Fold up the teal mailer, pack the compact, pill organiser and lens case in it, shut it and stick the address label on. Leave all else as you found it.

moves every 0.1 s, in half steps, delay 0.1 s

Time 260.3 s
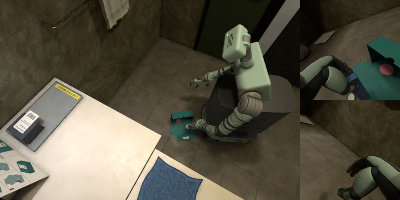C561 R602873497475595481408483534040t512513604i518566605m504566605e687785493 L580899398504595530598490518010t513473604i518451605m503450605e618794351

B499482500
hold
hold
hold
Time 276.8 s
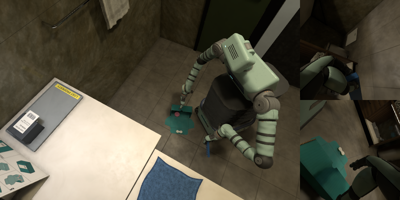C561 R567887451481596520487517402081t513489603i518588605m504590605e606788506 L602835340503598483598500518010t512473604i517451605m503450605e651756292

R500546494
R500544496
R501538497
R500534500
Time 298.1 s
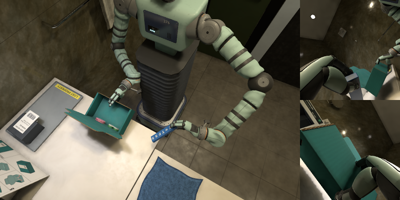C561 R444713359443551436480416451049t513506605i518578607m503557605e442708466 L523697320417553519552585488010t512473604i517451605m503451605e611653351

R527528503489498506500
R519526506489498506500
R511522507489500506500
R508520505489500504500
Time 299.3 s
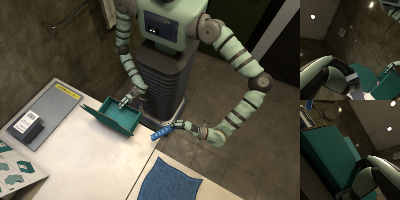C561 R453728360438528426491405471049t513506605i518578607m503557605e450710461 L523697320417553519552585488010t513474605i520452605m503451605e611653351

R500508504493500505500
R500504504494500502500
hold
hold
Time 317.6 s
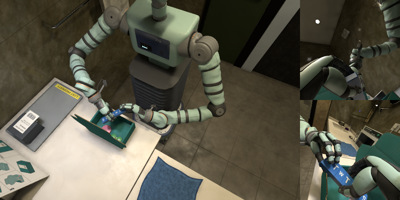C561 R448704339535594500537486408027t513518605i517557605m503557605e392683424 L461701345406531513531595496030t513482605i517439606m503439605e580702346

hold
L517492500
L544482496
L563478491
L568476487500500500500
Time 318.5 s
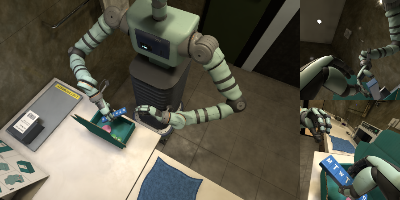C561 R448705339532595501527492404027t513518605i517557605m503557605e392682423 L484694337408537509537593496024t513478604i518443605m503442605e600689346

R501502497511532513500 L558478456499494487500t501490497i500507498m500504499
R501504497511532513500 L525488482t500499500i500501500m501500500
R499504498511532513500 L504496499t500494499i500504500m500502500
R499502496511532513500 Lt499505501i500497501m500500501
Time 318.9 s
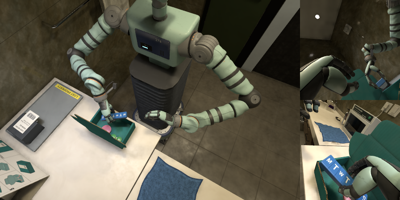C561 R448707337523597503503502400027t513518605i517557605m503557605e393680419 L494691329410544506543590497016t513473603i518446604m504443604e609676345

R501502497511532511500 Lt500498500i500502500m500502500
R501502497511532511500 Lt500505501i500497500m500500501
R503502497511532513500 Li500498500
R501504497511532513500
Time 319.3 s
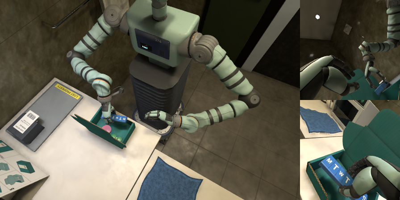C561 R447708336515599507478510403027t513518605i517557605m503557605e395677411 L493691329410543506543590497017t513474604i518446605m504444605e609676346

R500506496509530514500
R500508496509528512500
R500526500507522508500
R501554504504510505500
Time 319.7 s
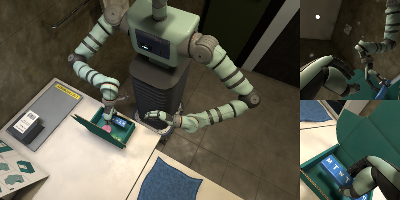C561 R447711335507599512456514411027t513518605i517557605m503557605e400674403 L493691329410543506543590497020t513477604i518444605m504444606e609676346

R503570503
R503574503500500500500
R502564506
R500546504
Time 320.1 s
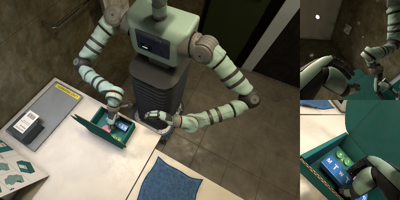C561 R448727335506599513454515413027t513518605i517557605m503557605e404681404 L493691329410543506543590497020t513477604i518444605m504444606e609676346

R501526504t501510498i500493499m500497499
Rt501500500i500499500m500499500
Rt500499500i500501500m500501500
R499496503t500499500i500502500m500502500
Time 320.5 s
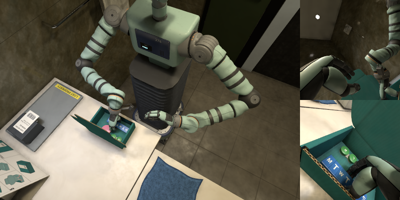C561 R448732336506599513454514413029t513516605i517558606m503558605e405684406 L493691329410543506543590497020t513477604i518444605m504444606e609676346

Rt500499500i500502500m500503500
Rt500498500i500502500m500503500
hold
Ri500502500m500502500
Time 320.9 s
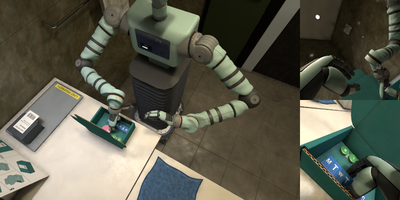C561 R448732336506599513454514413034t513515605i518561606m503561605e405684406 L493691329410543506543590497020t513477604i518444605m504444606e609676346

Rt500501500
hold
hold
Rm501500500
hold
hold
R499496503
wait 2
R499498503 L499496503
L496496500499498498500
L486494492500494496500
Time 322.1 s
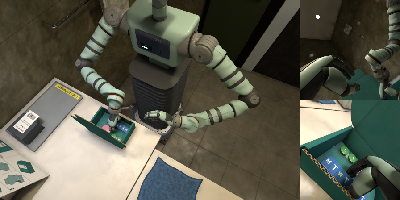C561 R448732336506599513454514412035t513515605i518562606m504563605e405684406 L493691329410543506543590497020t513477604i518444605m504444606e609676346

L476490481503490492500
L467488470508484486500
L458488462510480481500
L452486458511478479500
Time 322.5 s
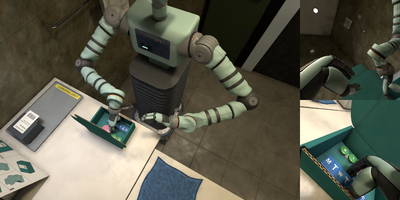C561 R448732336506599513454514413035t513515605i518562606m504563605e405684406 L489690324413549501549587503021t513477604i518444605m504444606e606677343

L452484458514476475500
L454484464517474470500e456498463
L458484473517476466500e452498463
L466486483518478463500e447494462
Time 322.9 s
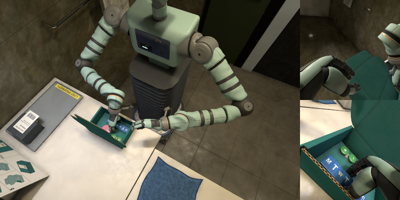C561 R448732336506599513454514413035t513515605i518562606m504563605e405684406 L478688314424565493562575522021t513477604i518444605m504444606e598677335

L474486493515480460500e446488460
L482484503510484460500e445484463
L490484508507488461500e449482466
L498482511503490463500e452480469
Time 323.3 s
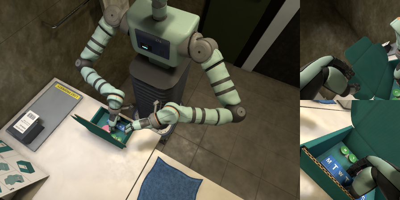C561 R448732336506599513454514413035t513515605i518562606m504563605e405684406 L473687312447585492576551540021t513477604i518444605m504444606e586675327

L505482513500492466500e458480473
L506482511498494471500e462480478
L507484508495496476500e468484484
L507488508496498484500e479490491
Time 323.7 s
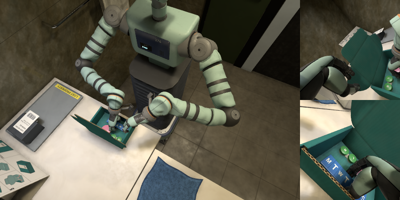C561 R448732336506599513454514412035t513515605i518562606m504563605e405684406 L474684314471595491584530545021t513477604i518444605m504444606e577670321

L504492505497498493500e487494494
L501496504499500496500e492498497
L501496502
hold
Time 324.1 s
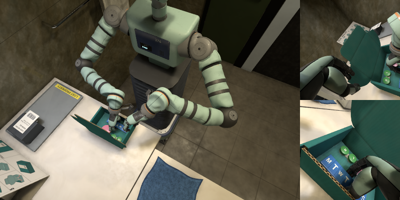C561 R448732336506599513454514412035t513515605i518562606m504563605e405685406 L475682314479597489586524546021t513477604i518444605m504444606e574669320

hold
Re506510504
R501496502e524542519
Re547568529
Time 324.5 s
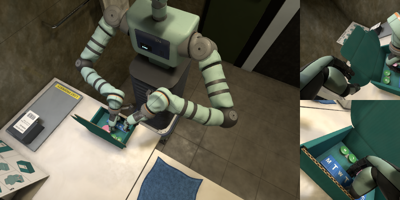C561 R448732336506599513454514413035t513515605i518562606m504563605e405685406 L475682314479597489586524546021t513477604i518444605m504444606e574669320

Re561576532
R499498503e570572531
Re579564528
R499498503e565544520
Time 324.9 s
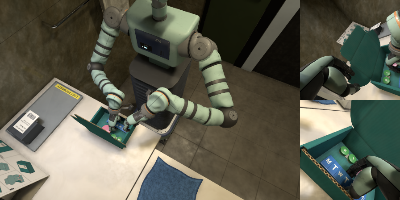C561 R448732336507599513454515412035t513515605i518562606m504563605e418701413 L475682314479597489586524546021t513477604i518444605m504444606e575669320

Re533518507
hold
R499498503500502500500
hold
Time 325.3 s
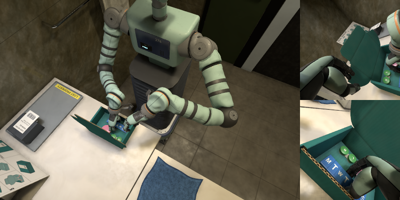C561 R448732336506599513454515412035t513515605i518562606m504563605e427707416 L475682314479597489586524546021t513477604i518444605m504444606e574669320

R501494502
R498458501e483484483
R496414501e482474468 L499496503500498500500
R489402504496498501500 L480476503497488503500
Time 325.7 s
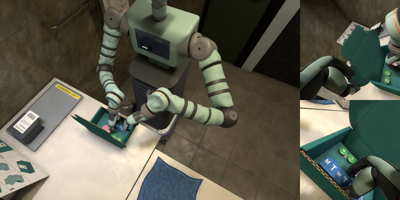C561 R448728336507599513453515413035t513515605i518562606m504563605e425706414 L475682314479597489586524546021t513477604i518444605m504444606e574669320

R479412508491496504500i500501500m500501500 L454452503494476507500
R457438521483492506500t499494500i500507500m500507500 L439442504492470507500
R434464534476488509500t499488500i500512500m500512500 L435438503490468508500
R425478539470486511500t500484500i500516500m500516500 L433440504491470510500
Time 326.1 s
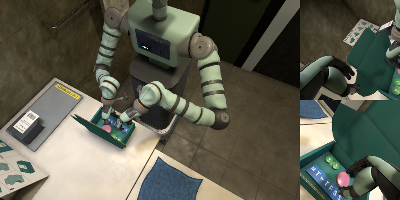C561 R442710337504600506456507410037t513514605i518564606m504565606e422703413 L467674314477596482577529557021t513477604i518444605m504444606e562666316

R425482539468486512500t500487500i500513500m500513500 L434444506493470509500
R425482539468486512500i500507499 L428458508492468507500
R425482539468486512500 L421478511494470507500
R426482537468486512500 L411494514495470504500
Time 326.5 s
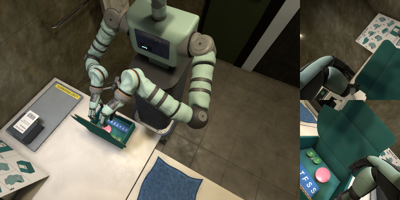C561 R425706345496598482467481408070t513498605i518581606m504581606e405701434 L451663314477593471559537572021t513477604i518444605m504444606e539659316

R427482534468486510500i500501500 L409502515495472504500
R427480517469488509500 L440502512495482504500
R430476490471490509500 L479500506
R438472460475494507500
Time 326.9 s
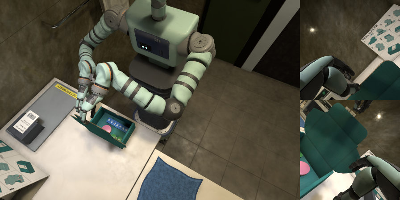C561 R408702350491590458479457412072t513497605i518582605m504582606e396694456 L433663316481591464543541581021t513477604i518444605m504444606e518657324

R441468435479498506500
R439464423478500504500 L506498498500500500500
R439464425478502504500 L503498501
R461476453484502504500
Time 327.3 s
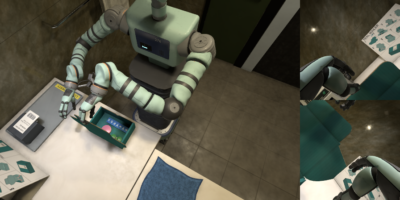C561 R393696337488581443484442420072t513497605i518582605m504582606e393691452 L434663316481591464543541581021t513477604i518444605m504444606e517657324

R489488483
hold
hold
hold
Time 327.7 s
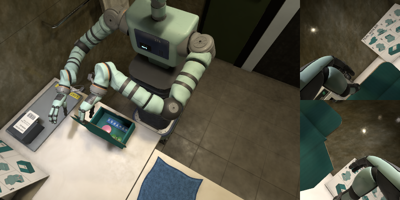C561 R387693331486577437484436425072t513497605i518582605m504582606e393690447 L433663316481591463543541581021t513477604i518444605m504444606e517657324

hold
L504498499
R506498498 L506498498
hold
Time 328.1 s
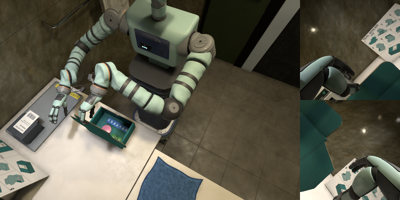C561 R387693330486577437484436425072t513497605i518582605m504582606e393690447 L433663316481591463543541581021t513477604i518444605m504444606e517657324

hold
hold
hold
Re509512495
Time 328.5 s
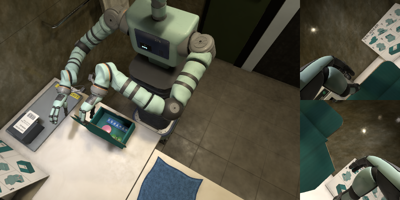C561 R388693330486577437484436425072t513497605i518582605m504582606e393691446 L434663316481591463543541581021t513477604i518444605m504444606e518658324

Re533538485
Re555558477
R503496501500500500500e567562468
Re573558462
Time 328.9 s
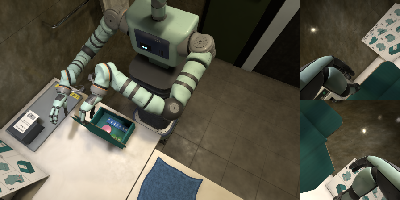C561 R388693330487577437484436425072t513497605i518582605m504582606e400698444 L434663316481591463543541581021t513477604i518444605m504444606e518658324

Re579550455
Re587544448 L503496501
Re591534440
R503498501e571520450
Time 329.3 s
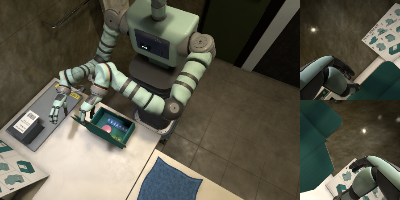C561 R388693330487577437484436425072t513497605i518582605m504582606e417710435 L434663316481591463543541581021t513477604i518444605m504444606e518657324

Re533506475
hold
hold
L500514500t500496500i500503500m500505499
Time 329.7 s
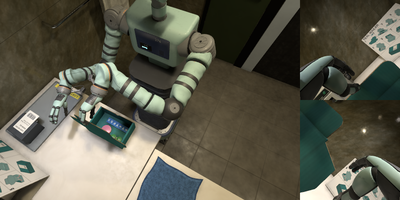C561 R388693330487577437484436425072t513497605i518582605m504582606e427712429 L434663316481591464543541581021t513477604i518444605m504444606e518657324

L499532496
L499538496503498501500i500504500
L499534496t500497499i500501500m500501500
L499520498t501489497i500506498m500503499
